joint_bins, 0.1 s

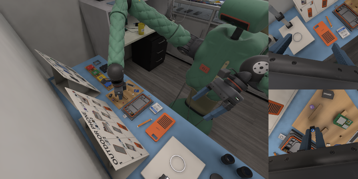R joints -42 136 36 115 115 -63 83, 694 -283 869, 0 0 -100, -55 -84 0, 13. L joints 103 53 -69 142 -100 85 -139, 552 114 1067, 62 -27 -73, -65 -70 -30, 110. Torso joints 460. Base. Camera 914 156 1483, -40 -52 -75, -77 64 -4

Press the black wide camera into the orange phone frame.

125 127 133 127 127 125 115 23 128 128 128 128 128 128 128 255 128 128 128 128
